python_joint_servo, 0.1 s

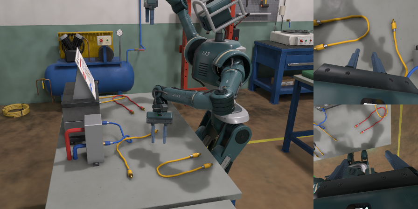R joints -14 147 52 81 146 -113 38, 347 -230 1368, 0 0 -100, 0 -100 0, 110. L joints 74 59 -87 116 55 -104 130, 427 340 927, 15 48 -87, 96 -28 1, 36. Torso joints 412. Base. Camera 689 1404 1517, -21 -91 -36, -97 23 1
right.servo_j([-0.243, 2.557, 0.901, 1.419, 2.541, -1.970, 0.660])
right.gripper.move(0.110)
left.servo_j([1.293, 1.026, -1.511, 2.032, 0.960, -1.814, 2.274])
left.gripper.move(0.036)
torso.move(0.412)
base.move(0.000, 0.000, 0.000)

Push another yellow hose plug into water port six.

right.servo_j([-0.244, 2.558, 0.901, 1.418, 2.540, -1.970, 0.659])
left.servo_j([1.304, 1.012, -1.475, 1.823, 0.977, -1.797, 2.221])
